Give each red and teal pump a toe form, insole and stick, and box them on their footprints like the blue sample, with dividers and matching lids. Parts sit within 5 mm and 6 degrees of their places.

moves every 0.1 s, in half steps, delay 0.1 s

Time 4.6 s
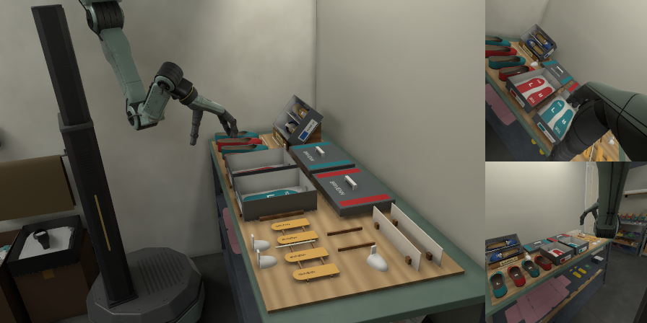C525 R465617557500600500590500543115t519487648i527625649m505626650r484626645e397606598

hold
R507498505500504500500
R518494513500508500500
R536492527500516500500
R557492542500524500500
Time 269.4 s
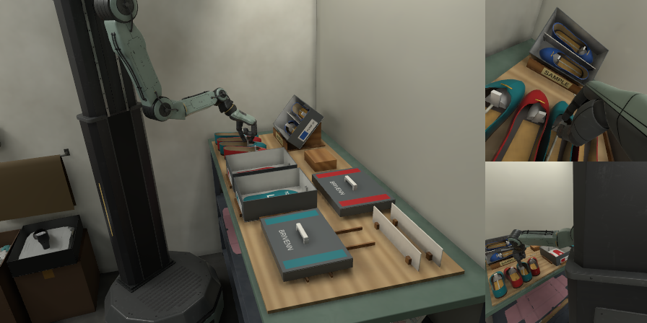C525 R494674694501600500600499498004t520540649i521573651m508553589r487549580e405607627

hold
Rt500505500i501495500
Rt500506500i501494500
Rt500506500i501493500
Rt500506500i501493500
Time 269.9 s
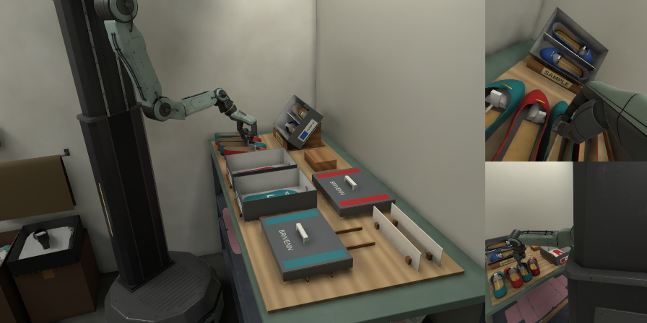C525 R494674694501600500600499498000t520544649i522568651m508553589r487549580e405607627

Rt500502499i500497499
Rt500506497i500494497m500500498r500500498
Rt501507497i501493497m500500496r500500496
Rt500508498
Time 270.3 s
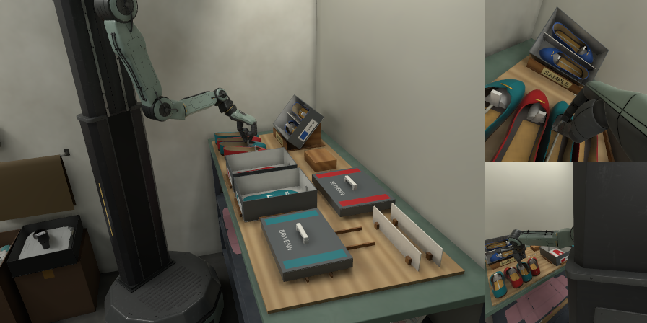C525 R494674694501600500600499498000t520546648i522566650m508553587r487549577e405607627

Ri501493498m500500496r500500496
R502498498500498502500m500500496r500500497
R505498495i501492498m500500496r500500497
R509498493t501506498m500500496r500501497
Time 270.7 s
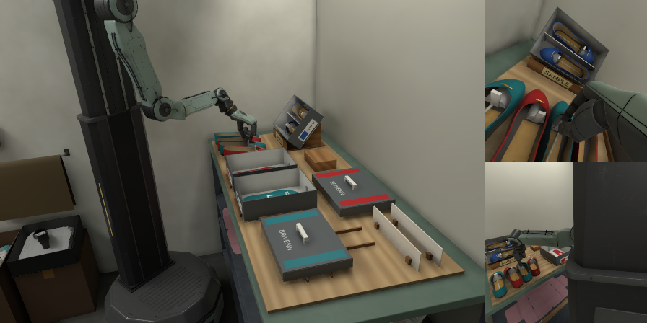C525 R495674694500600501600500499000t519546649i522567651m508553582r487549573e406607627

R509498491
R509500491500498500500t501507498m500501497r500501498
R509502493
R507502495r500501498
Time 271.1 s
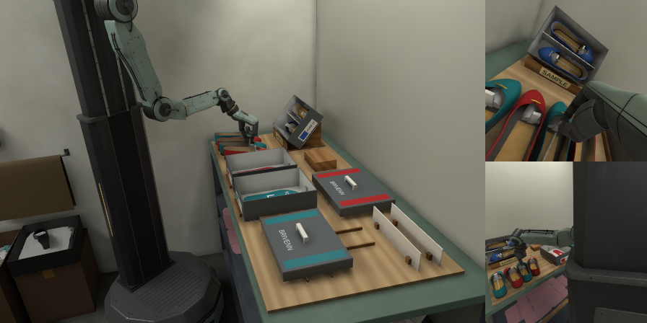C525 R497674692500600501600500500000t520546649i522566651m508554578r487550570e406607626

hold
hold
hold
R498498500500502500500
R498498498500506500500
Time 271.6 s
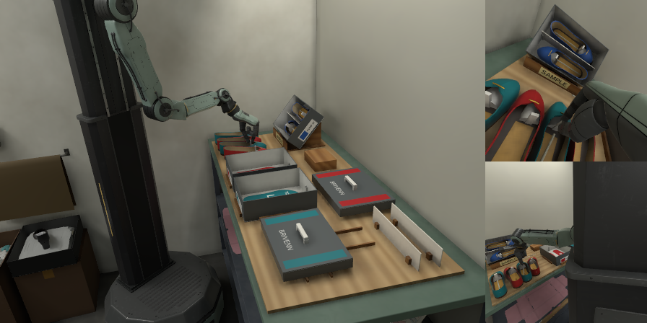C525 R497674691500600501600500500000t520546649i522566651m508554578r487551569e406607626

R498498498500508500500
R498500500498508500500
R500502500500506500500
R500502500500506500500
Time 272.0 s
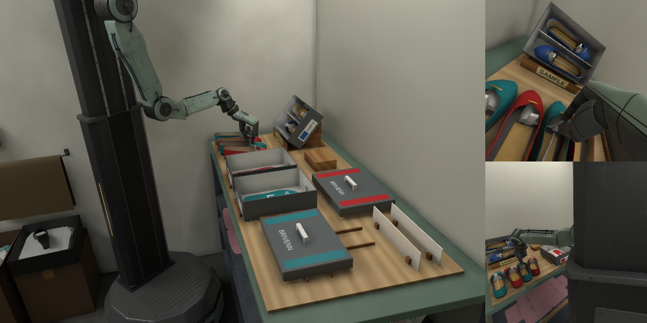C525 R497674691500600500600500495000t520546649i522566651m508554578r487551569e406607627

hold
hold
hold
Rt501504499i501496499
Rt499500500i500499500
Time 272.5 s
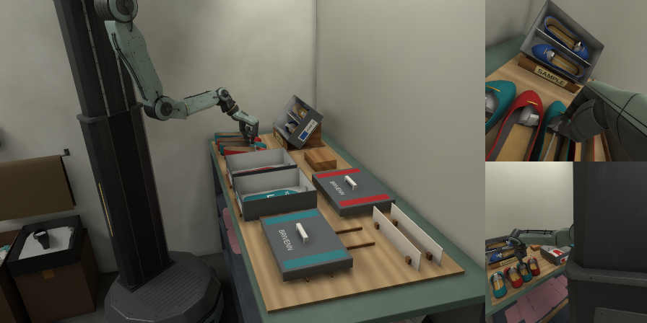C525 R497674691500600500600500492000t520546649i522566651m508554578r487551569e407607627

Rt500499500i500501500
hold
Rt500499500i500501500
Ri499501500
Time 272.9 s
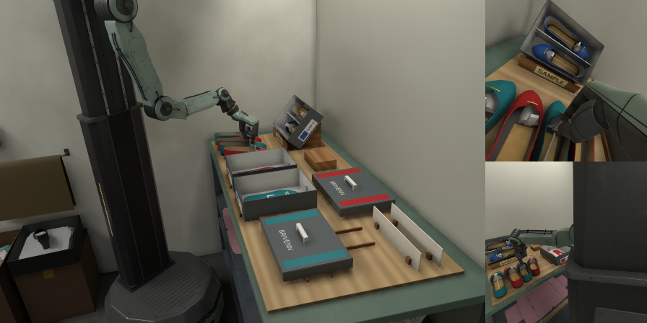C525 R497674691500600500600500492000t519544649i522568651m508554578r487551569e407607627

Rt500495500i499505500m500500501r500500501
Ri499506499m500499506r500498505
Rm500500505r500498507
Rt500499500i500502500m500499507r500499507
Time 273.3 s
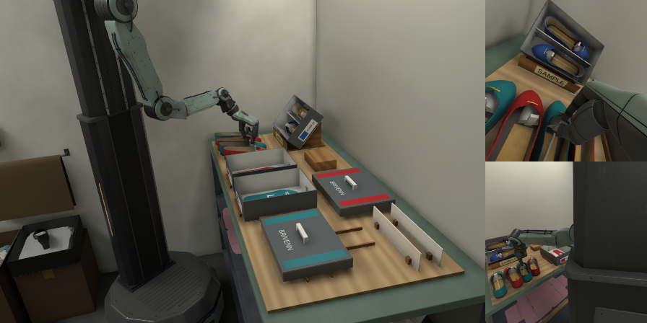C525 R497674691500600500600500492003t519540649i521571651m508553580r487550571e407607627

Rm500498505r500500505
Rm500499504r500500503
R498490500500498498500m500500503r500500502
R499474504
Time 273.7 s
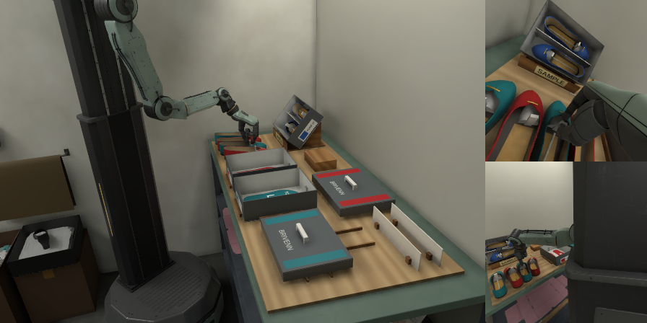C525 R497674691500600500600500492005t519539649i521573651m508552587r487549578e407607627

R494464515501492494500
R487464532502480486500
R481478547501472478500
R479494560504464473500
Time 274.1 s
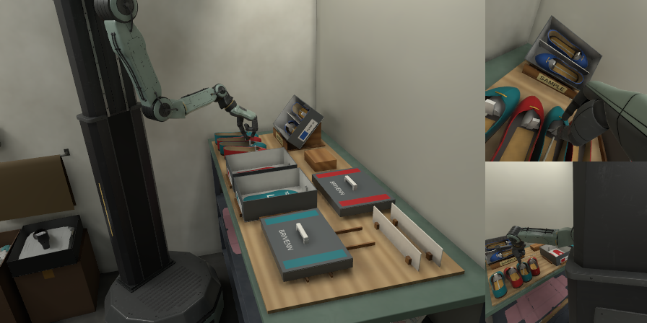C525 R496667695506600501600494500005t519539649i521573651m508552589r487549579e404608626

R480508556506466475500
R486516539505476483500
R491516522503486491500
hold
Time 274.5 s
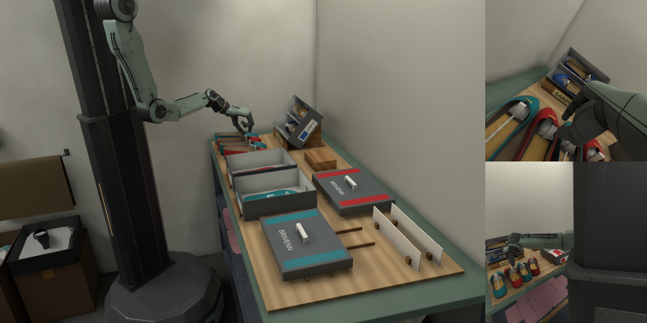C525 R492668706522597506595477522005t519539649i521573651m508552589r487549579e400609624

hold
R500500500502500500500
hold
hold
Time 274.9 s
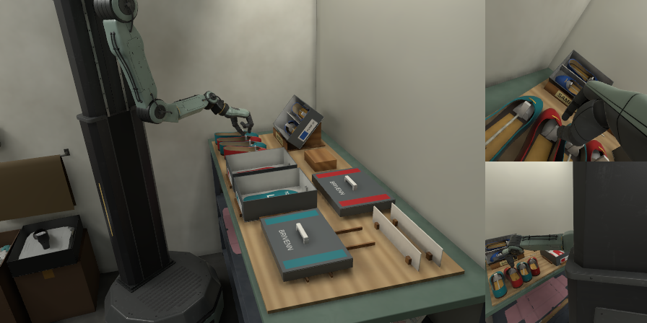C525 R492669708524597508594475524005t519539649i521573651m508552589r487549579e400609623

R500510500
R500522500502500502500
R500524502
R500520500
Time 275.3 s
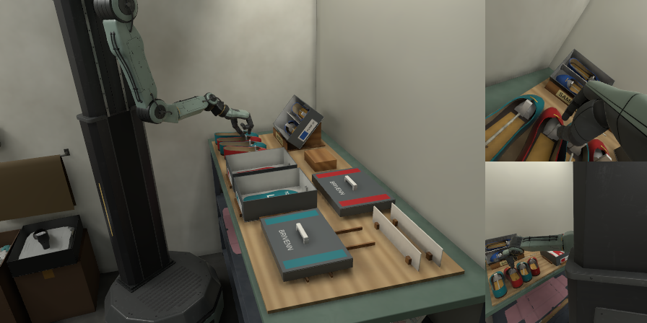C525 R492672708523597509594476524005t519539649i521573651m508552589r487549579e400609624

R500512500
hold
hold
hold
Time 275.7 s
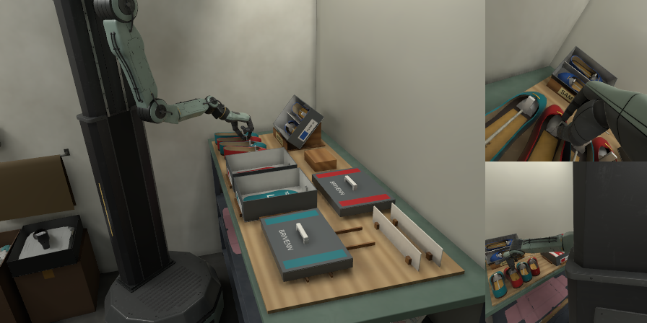C525 R492674708523597509594476524005t519539649i521573651m508552589r487549579e400609624

Rt500505500i500495500
Rt500507500i500494500
Rt500507500i501493500
Rt500507499i501493499
Rt500503499i500496499
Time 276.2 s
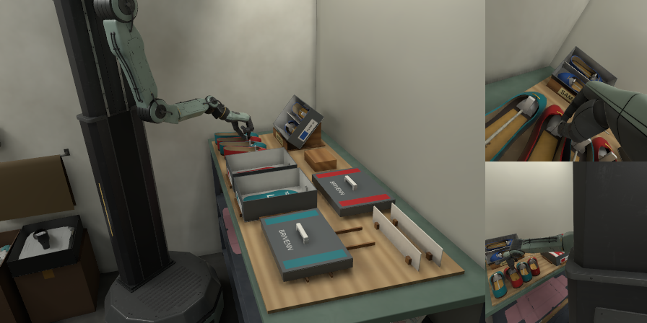C525 R492674708523597509594476524000t519545650i522568651m508552589r487549579e400609624

Rt501506498i501494498m500500498r500500499
Rt501508497i501493497m500500496r500500496
Rt501509497i501492497
Ri501492498m500500496r500500496
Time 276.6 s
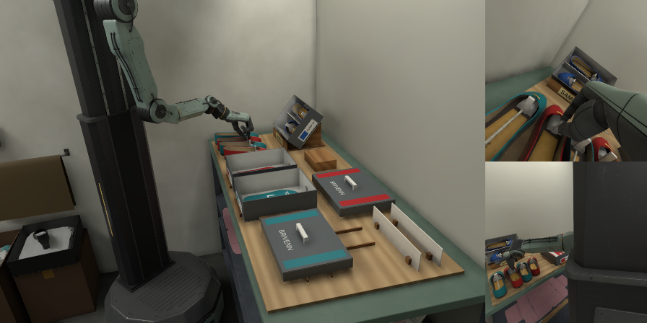C525 R492674708523597509594476524000t519546649i522566650m508552586r487549577e400609624

R500498500500502502500t501508498m500500496r500500497
R500496502499502504500m500500496r500500497
R501496504497502507500m500500496r500501497
R503498506497504509500
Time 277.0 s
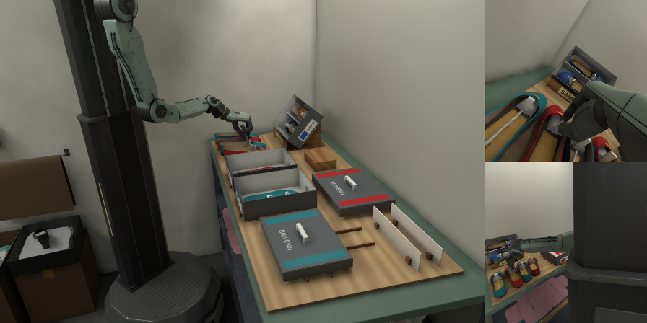C525 R492674708521597508595478523000t519546649i522566651m508552581r487549573e401608625

R503498506498504510500m500501497r500501498
R503498506498504510500
R503500504497504509500
R503500506497504509500
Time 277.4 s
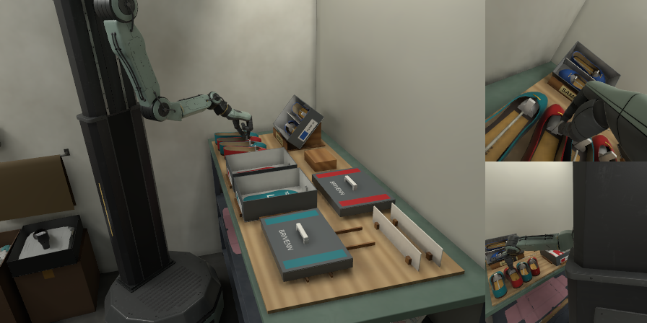C525 R492674709514599506597485521000t519546649i522566651m508553578r487550570e404607628

R503498504497504509500r500501499
R501498504498504510500
R503498506498504510500
R503500506495504509500
